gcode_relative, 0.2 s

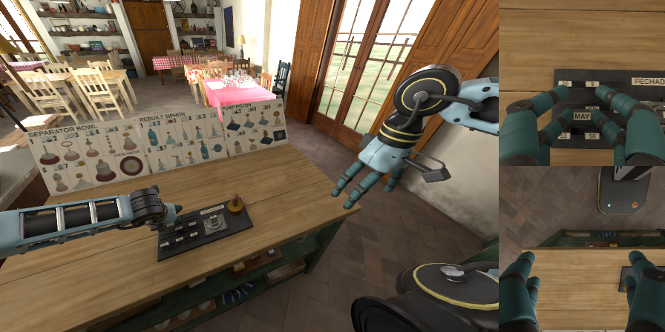R 279 -383 317, 0 0 -100, 0 100 0, 112, tips 19 -66 131, 19 66 131, -19 66 131, -19 -66 131. L 550 105 89, 45 0 -89, 0 -100 0, 32, tips 19 24 131, 19 -24 131, -19 -18 134, -19 19 134. Base. Camera 132 -33 608, 72 -29 -63, -38 -93 0

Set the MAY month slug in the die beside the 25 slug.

T1 G91 G1 X0.4 Y-0.5 Z-0.3
T2 G91 G1 X-4.3 Y-43.1 Z0.8 A0.0 B0.0 C0.0 S32.5
